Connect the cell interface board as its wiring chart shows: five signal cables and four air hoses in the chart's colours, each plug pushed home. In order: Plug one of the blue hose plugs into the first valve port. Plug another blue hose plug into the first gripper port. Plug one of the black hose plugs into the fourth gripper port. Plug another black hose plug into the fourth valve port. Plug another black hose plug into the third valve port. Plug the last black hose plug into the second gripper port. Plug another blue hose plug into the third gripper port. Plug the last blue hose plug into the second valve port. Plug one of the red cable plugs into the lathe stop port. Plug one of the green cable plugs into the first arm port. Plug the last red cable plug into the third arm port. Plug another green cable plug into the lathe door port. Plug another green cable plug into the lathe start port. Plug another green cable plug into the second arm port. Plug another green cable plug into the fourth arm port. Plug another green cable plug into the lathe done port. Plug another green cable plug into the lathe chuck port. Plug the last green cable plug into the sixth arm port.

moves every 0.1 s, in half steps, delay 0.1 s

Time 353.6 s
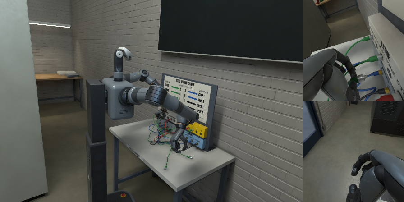C516 R557649493538586465414519453008t517529607i525564609m506544575r487540567e513561469 L539668670524596516578491438000t517466608i525445610m506455564r486458557e487567676

Lt502491496i499510493r500499498
L501500503500502500500r500500499
L515502512499506502500
L527504523497508503500r500500501
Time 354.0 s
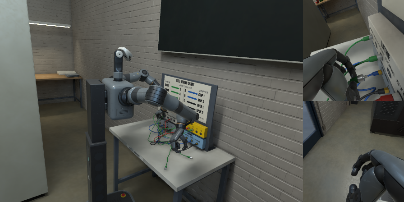C516 R557649493538586465414519453008t517529607i525564609m506544575r487540567e513561469 L539668671524596516578491438000t517466608i525445610m506455563r486457555e487567676

L532504527495508502500
L532504527495510502500
L527502523t503490496i499511492m500500501
L521500517t503488495i499513491
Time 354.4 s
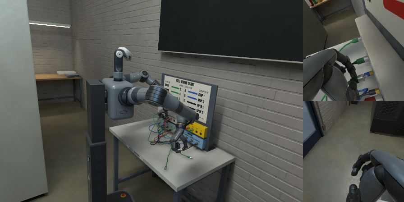C516 R557649493538586465414519453008t517529607i525564609m506544575r487540567e513561469 L545669676523597512574491433000t517466608i525445610m506455563r486457556e488570676

L512496509503494493500t503490496i499511492
L505494504506490483500
L504492501510486480500t503488494i499513490
L503492503510486480500t504486493i499514489
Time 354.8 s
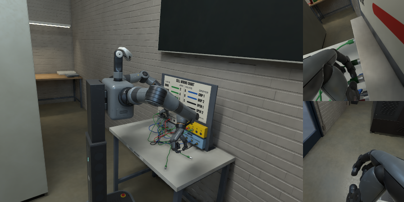C516 R557649493538586465414519453008t517529607i525564609m506544575r487540567e513561469 L548669678527595514575488435000t517467608i525445610m506455564r486456556e488570676

L503490503508486479500t505484492i499516488
L502488501507488481500t506482491i499517487
L502490501505492487500t506480489i498519485
hold
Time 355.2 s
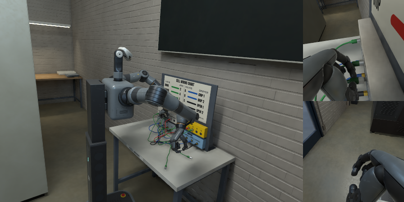C516 R557649493538586465414519453008t517529607i525564609m506544575r487540567e513561469 L548668678538590522579481442000t515466608i525445610m506455564r486456556e488568676

hold
hold
hold
hold
L507496505
